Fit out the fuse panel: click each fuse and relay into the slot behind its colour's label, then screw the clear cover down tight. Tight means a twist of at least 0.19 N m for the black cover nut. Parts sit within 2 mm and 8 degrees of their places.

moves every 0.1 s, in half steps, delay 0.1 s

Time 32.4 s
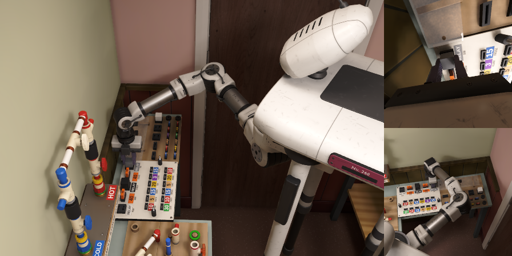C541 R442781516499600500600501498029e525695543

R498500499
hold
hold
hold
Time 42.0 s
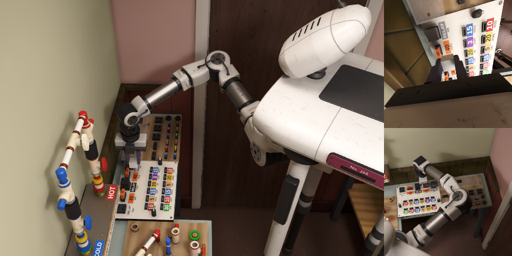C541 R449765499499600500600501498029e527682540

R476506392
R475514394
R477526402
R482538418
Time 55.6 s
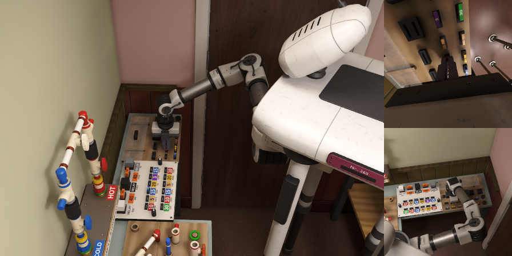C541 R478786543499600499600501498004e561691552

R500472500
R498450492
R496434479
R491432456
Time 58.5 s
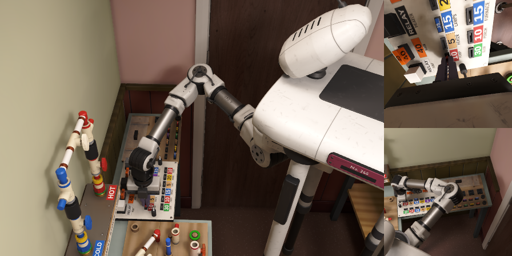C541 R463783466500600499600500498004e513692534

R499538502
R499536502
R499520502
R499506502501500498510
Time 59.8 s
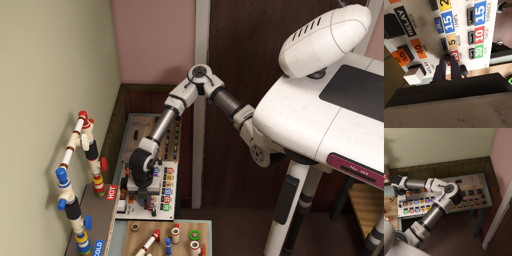C541 R463784466499600499600501498012e513692535

R501474503
R504464525
R510464552500500500506
R514466581
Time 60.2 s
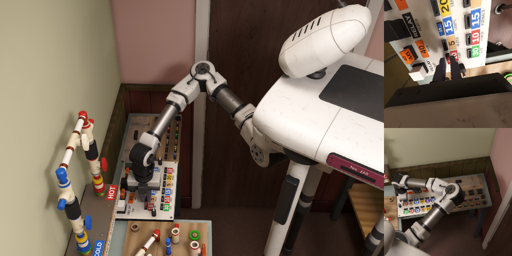C541 R464779469499600499600501498012e516689536

R517472599
R520478610
R521482613
R520486615
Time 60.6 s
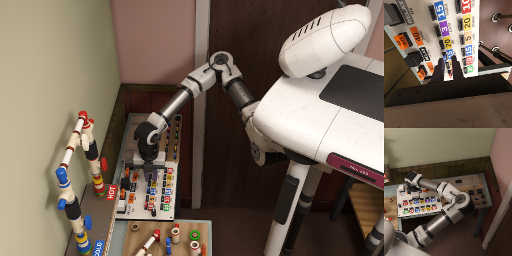C541 R468773490499600499600501498018e532685544

R520490615
R520494615
R520496615
R518500614e559514513
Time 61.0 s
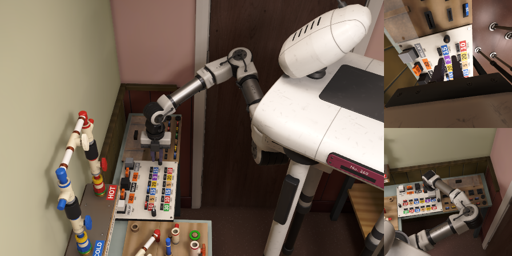C541 R472771514499600499600501498018e549683549

R518504614
R518510614
R519516612
R519528600
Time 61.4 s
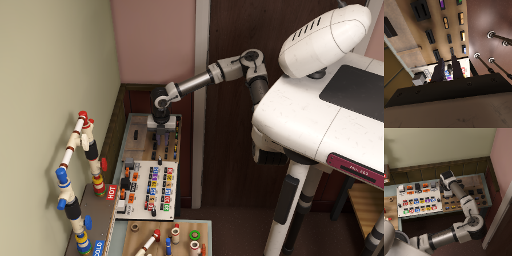C541 R476772537499600499600501498018e561686551

R514538584
R509538553
R504532525
R501518507
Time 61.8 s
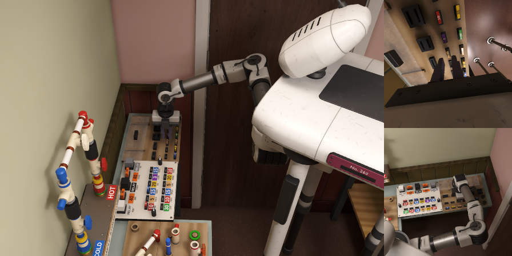C541 R478779552499600499600501498018e565691552

hold
hold
hold
R500514500
R500528500500500500493
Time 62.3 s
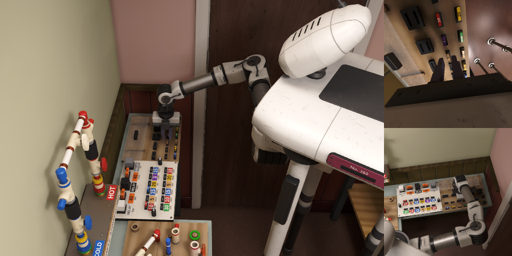C541 R478781553499600500600501498018e565693553

R500530500
R500520500
R502510501
hold
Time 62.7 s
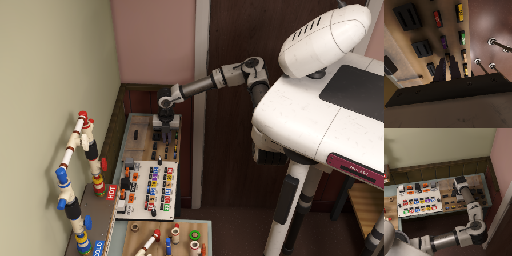C541 R478786553499600499600501498011e564695553

hold
R500500500500500500489
hold
hold
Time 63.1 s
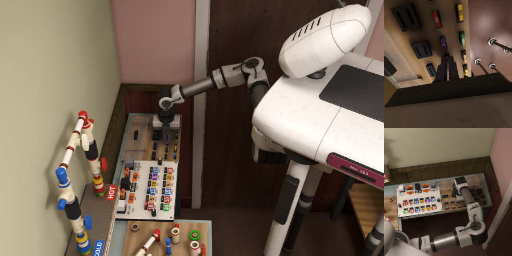C541 R478786553499600500600501498005e564695553

hold
R500498500
R500488500
R499474497
R497456489
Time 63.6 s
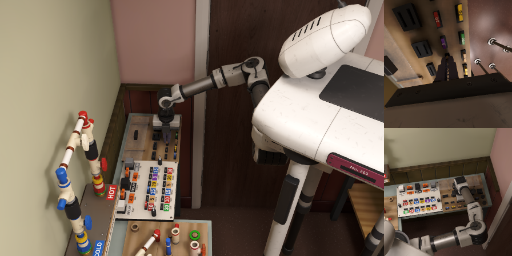C541 R478785553499600499600501498004e564695553

R494442474
R489440446
R485448420
R482462402
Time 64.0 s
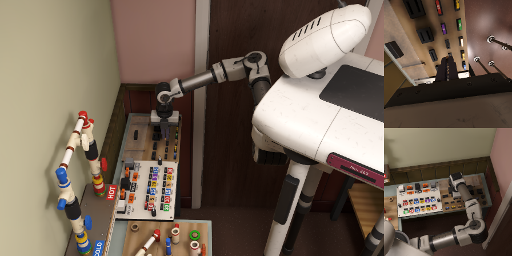C541 R477773545499600500600501498004e564688552

R479474396
R478484393
R479492391
R480498390
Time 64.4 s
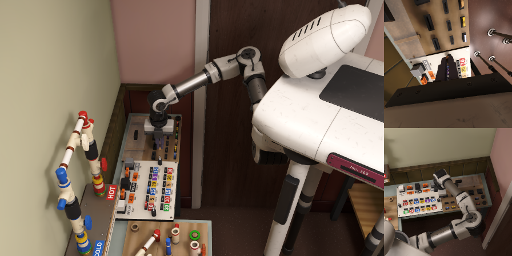C541 R473768523499600500600501498004e557683550

R480502390e435504489
R479508391
R480514394
R480520394
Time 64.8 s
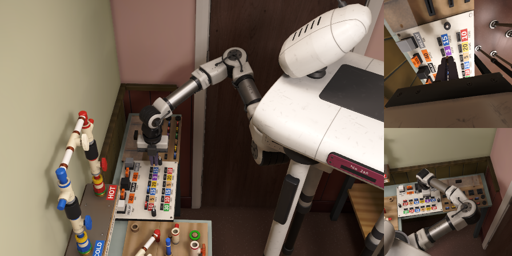C541 R468769501499600500600501498004e544683547

R481524395
R483532405
R484538422
R489536450
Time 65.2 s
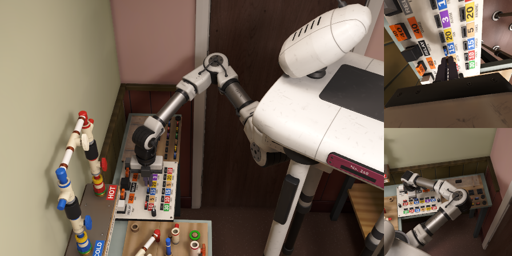C541 R465775480499600500600501498004e527685542

R494528474
R498516492
hold
hold
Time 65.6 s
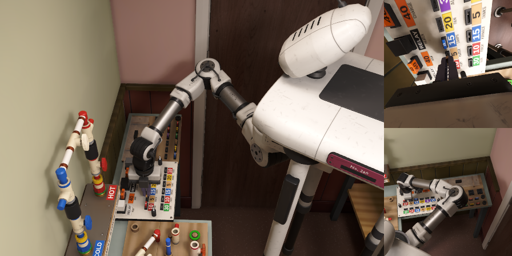C541 R463780475499600499600501498004e520689539

hold
R502508501
R502516501
R501522498
R501526498
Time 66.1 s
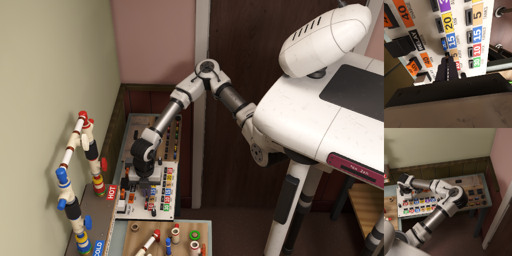C541 R464782475499600499600501498004e520690539

R500532500
R500542500
R500538500
R499536502
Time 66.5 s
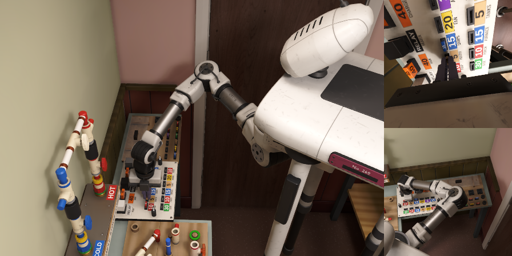C541 R464784475499600500600501498004e519691538

R499520502
R500506500499500497510
R500502500500500500508
R500500500
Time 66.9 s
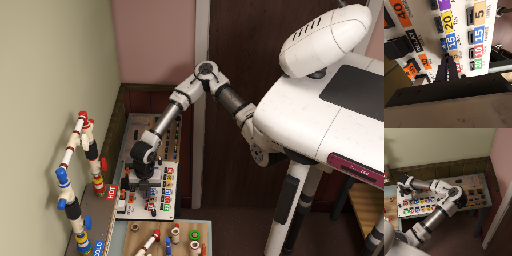C541 R464784475500600499600500498004e519691538

hold
hold
hold
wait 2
R500488500
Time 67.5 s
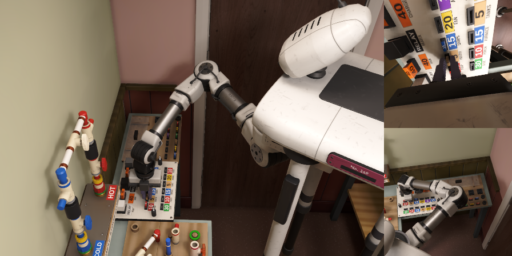C541 R464784475499600500600501498012e519691538

R501476503
R502464513
R504458525500500500506
R509458553
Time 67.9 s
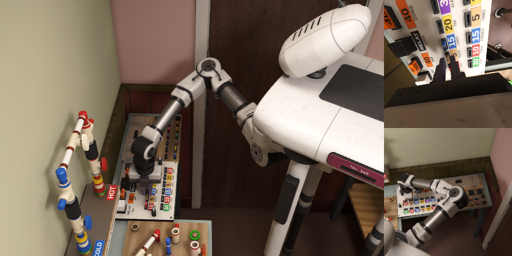C541 R464779477499600499600501498012e521688539

R515464580
R516474597
R518484602
R517492604
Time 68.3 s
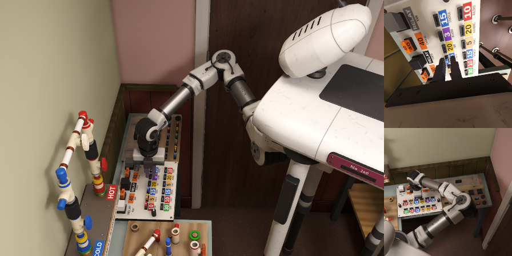C541 R467772493499600500600501498018e534683544

R519496605
R518498607
R518502607
R519506605
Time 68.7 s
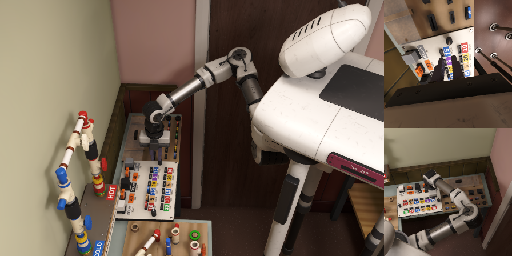C541 R470771515499600499600501498018e549683549

R519508605e547518511
R519510605
R518512607
R518516607
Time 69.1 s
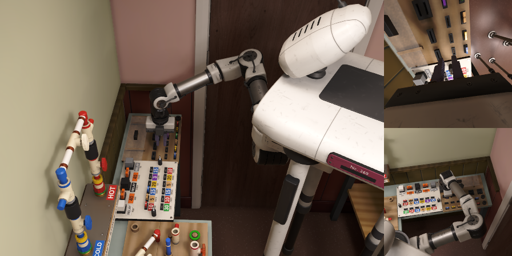C541 R474773537499600499600501498018e559686551

R516520601
R515524591
R513526579
R508526555
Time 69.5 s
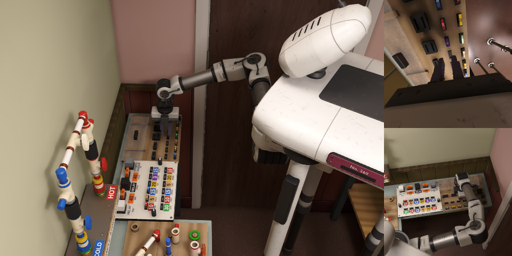C541 R478777557499600499600501498018e564690552

R504522530
R503514511
R501504503
hold
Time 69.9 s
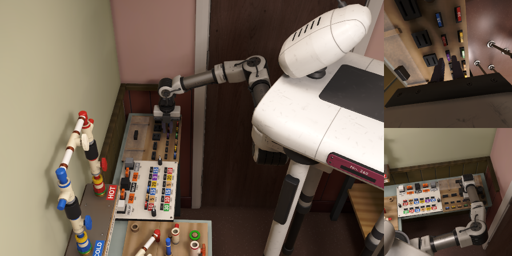C541 R479781563499600499600501498018e565694553

hold
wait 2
R500514500
R500528500500500500493
R500532500
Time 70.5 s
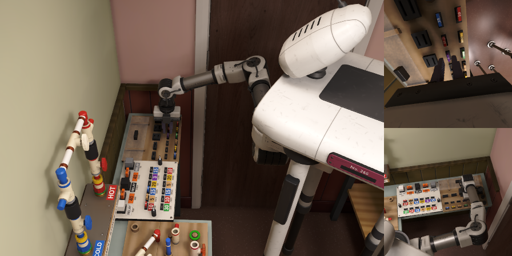C541 R479782563499600500600501498018e565694553

R500522500
hold
R500504500
hold
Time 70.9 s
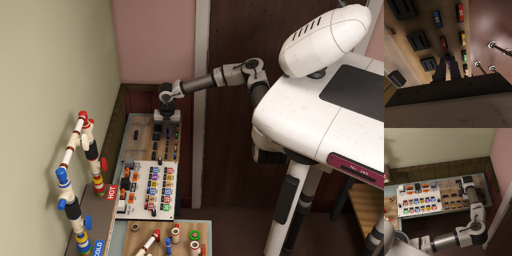C541 R479786563499600500600501498011e564696553

R500500500498500499489
hold
hold
R500500500
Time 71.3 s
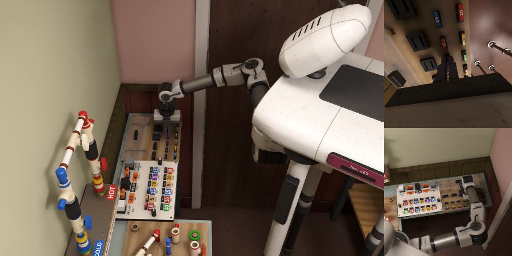C541 R479786563499600499600501498004e564697553

R500494500
R500484500
R499470490
R494460474
R487456449
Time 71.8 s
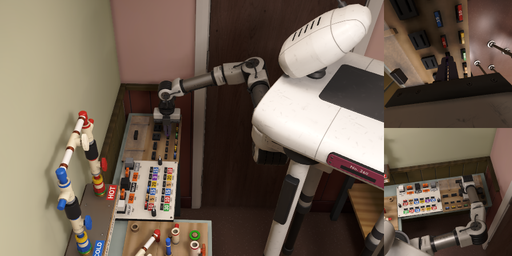C541 R479783562499600499600501498004e564695553

R482454426
R479460408
R476464401
R475472398
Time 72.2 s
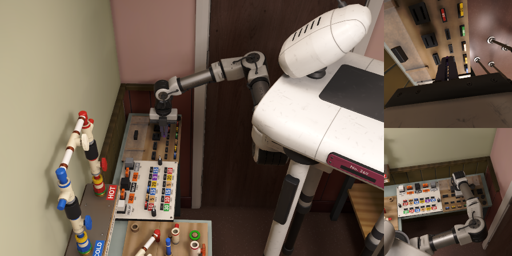C541 R475774548499600499600501498004e562688552

R475478398
R476484397500500500500e457490491
R476490397
R475502398
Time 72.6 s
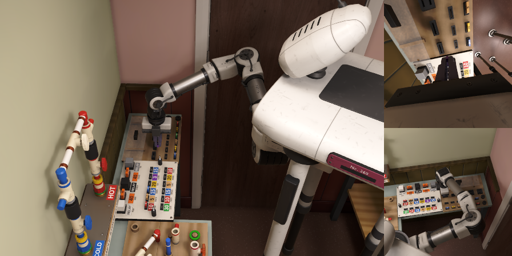C541 R470769527499600500600501498004e554684550

R476516401
R480532417
R486544439
R491546463
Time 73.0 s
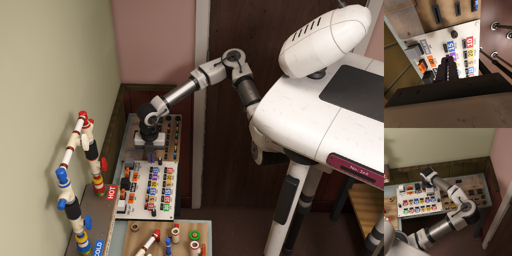C541 R465772507499600500600501498004e542684547

R495538481
R498524495
hold
hold
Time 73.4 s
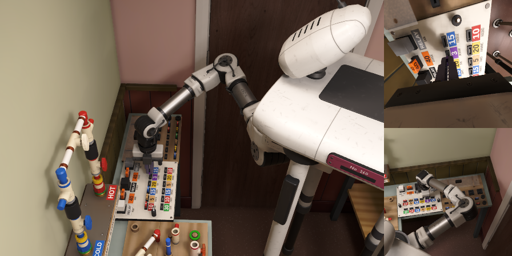C541 R464780502499600499600501498004e537688546

R500500500
hold
R500504500
R501512503
R501520503
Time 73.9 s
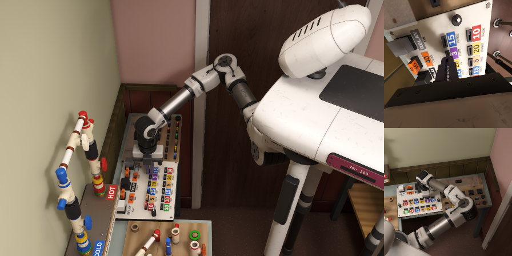C541 R464780502499600499600501498004e537689547

R501524503
R500528500
R500536500
R500538500
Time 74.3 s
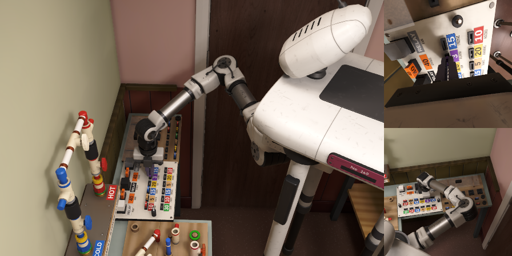C541 R464784503499600499600501498004e536691547

R500536500
R500528500
R500510500
R500502500498500499510
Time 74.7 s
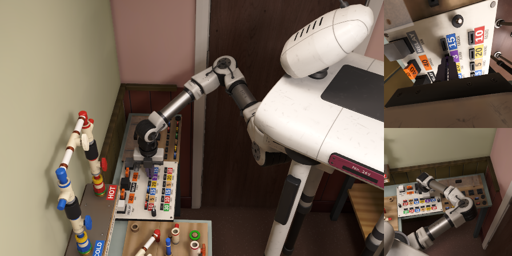C541 R464784502499600500600501498004e536691547

R500500500498500499508
R500498500
hold
hold
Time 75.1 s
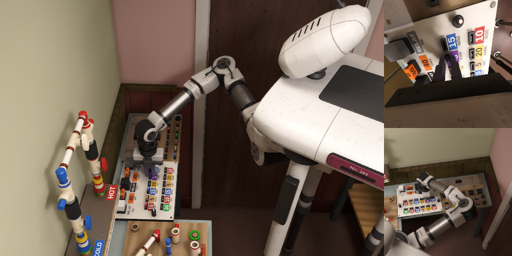C541 R464784503500600499600500498012e536691547

hold
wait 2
R500488500
R499474502
R503458515
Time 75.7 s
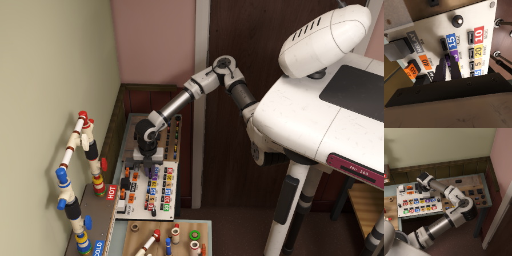C541 R464783502500600499600500498012e536690547

R507450532502500501506
R513452562
R517460588500500500500
R520472606
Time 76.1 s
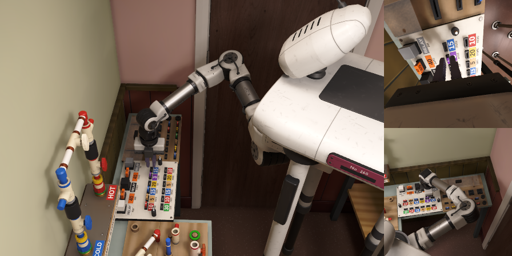C541 R466774509499600500600501498012e543685547

R523484610
R524494612
R524500612
R524504612
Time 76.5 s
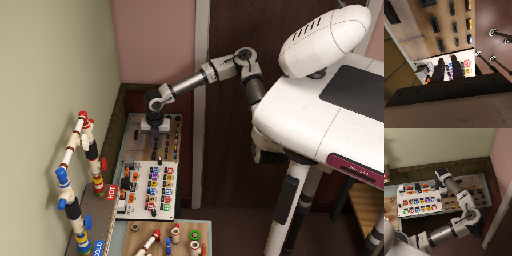C541 R470770531499600499600501498018e555684550

R524510612
R522516611
R523522610
R520532599
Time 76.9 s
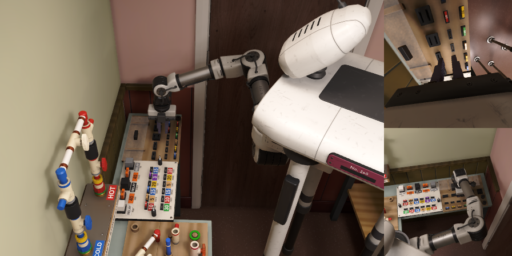C541 R475771555499600499600501498018e562687552

R517538583
R511536554
R505530528
R501518510
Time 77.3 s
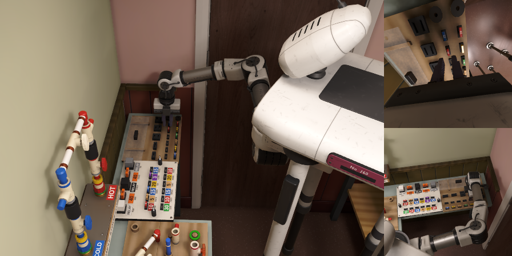C541 R479778572499600499600501498018e564694553

hold
hold
hold
hold
R501514498
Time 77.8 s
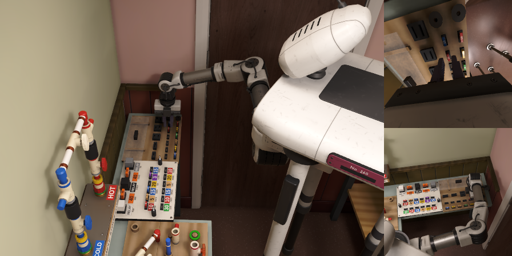C541 R479781573499600499600501498018e563695553

R501528498500500500493
R501530498
R500522500e501522503
Re499514502
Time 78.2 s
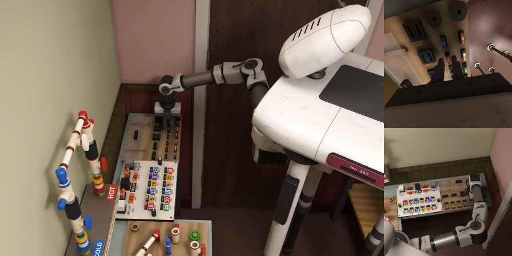C541 R479785573499600499600501498018e563697553

R500504500
hold
R500500500500500500489
hold
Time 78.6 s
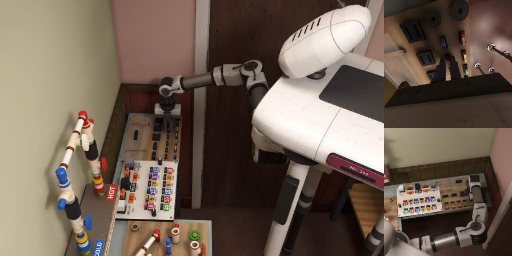C541 R479786573499600499600501498011e563699553

hold
hold
R500498500
R500488500
R499474497
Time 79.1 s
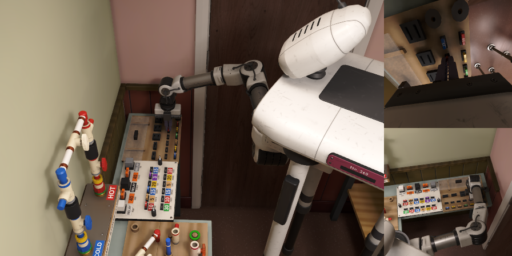C541 R479786573500600499600500498004e563699553

R499460481
R499452461
R500454431
R500460406
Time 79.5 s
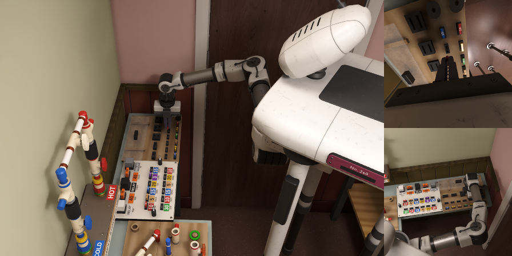C541 R479778568499600500600501498004e565694553

R499470392
R500478387
R499486384
R499490384
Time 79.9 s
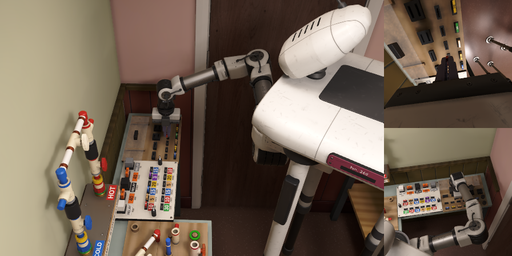C541 R479772545499600500600501498004e566686551

R499492384
R499496384
R499498384
R499502384
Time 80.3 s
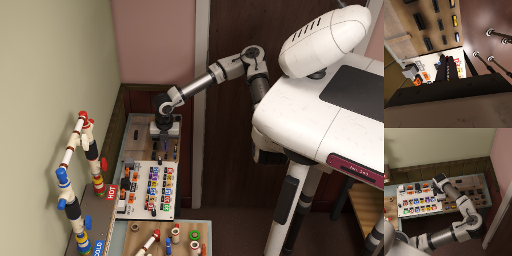C541 R478770521499600500600501498004e561682550

R499506384e444502493
R501508385
R500512387
R499518389
